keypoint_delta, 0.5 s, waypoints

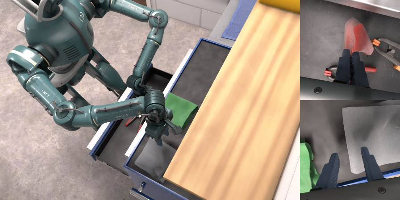R -68 977 408, 3 99 -15, -49 -11 -86, 37. L -136 1270 689, 28 95 -15, -50 1 -87, 4. Base. Camera 1417, -10 86 50, 99 12 0

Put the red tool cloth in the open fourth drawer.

R500500500 L521533510495498493490500485 B500500500
